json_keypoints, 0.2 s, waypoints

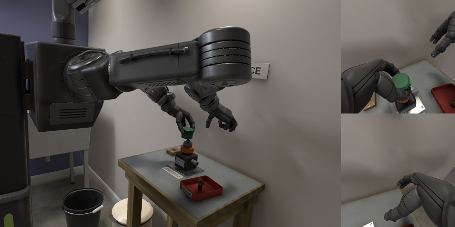R 524 -243 217, 34 37 -87, 74 -67 0, 70, tips 12 -2 104, 20 80 105, 5 80 106, -8 33 56, -18 33 50. L 485 -116 168, 1 -50 -87, -100 -3 0, 38, tips 13 -13 105, 19 -64 105, 4 -64 105, -8 -35 48, -18 -35 43. Camera -112 -748 421, 61 76 -21, 79 -61 9
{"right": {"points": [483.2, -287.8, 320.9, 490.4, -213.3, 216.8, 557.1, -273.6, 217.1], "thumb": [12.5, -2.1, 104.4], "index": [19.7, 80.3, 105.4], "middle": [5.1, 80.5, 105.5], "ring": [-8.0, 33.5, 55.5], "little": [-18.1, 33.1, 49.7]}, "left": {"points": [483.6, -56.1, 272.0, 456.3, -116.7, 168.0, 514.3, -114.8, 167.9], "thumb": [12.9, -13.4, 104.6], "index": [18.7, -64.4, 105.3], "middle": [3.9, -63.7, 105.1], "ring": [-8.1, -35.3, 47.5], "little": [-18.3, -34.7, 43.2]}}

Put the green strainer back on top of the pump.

{"right": {"points": [482.8, -287.9, 320.6, 489.8, -213.2, 216.6, 556.9, -273.9, 216.9], "thumb": [12.1, -2.9, 104.6], "index": [19.6, 80.3, 105.4], "middle": [5.0, 80.3, 105.5], "ring": [-8.0, 33.4, 55.5], "little": [-17.9, 33.2, 49.5]}, "left": {"points": [494.5, -53.3, 268.3, 475.3, -113.8, 164.2, 518.7, -111.8, 164.1], "thumb": [16.5, -57.4, 85.6], "index": [17.2, -38.7, 97.4], "middle": [4.2, -41.5, 96.1], "ring": [-8.1, -35.5, 47.2], "little": [-17.9, -34.0, 43.9]}}
